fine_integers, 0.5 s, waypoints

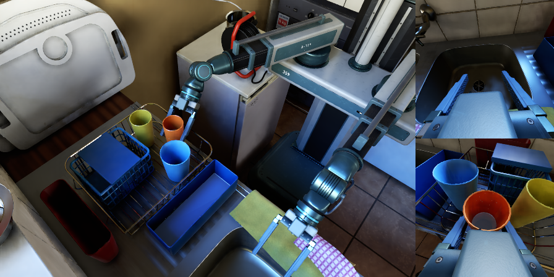R 699 -307 964, 77 16 -62, 21 -98 0, 63. L 807 170 978, 83 0 -56, 0 -100 0, 80. Camera 1053 169 1740, -45 -40 -80, -68 74 1
69858,-30739,96450,-27349,-2976,-13204,6319,80726,17022,97838,-27768,47,-14660,8000

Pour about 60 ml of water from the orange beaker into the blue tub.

69829,-30756,96389,-27367,-2988,-13183,8000,80711,17017,97795,-27745,46,-14698,8000
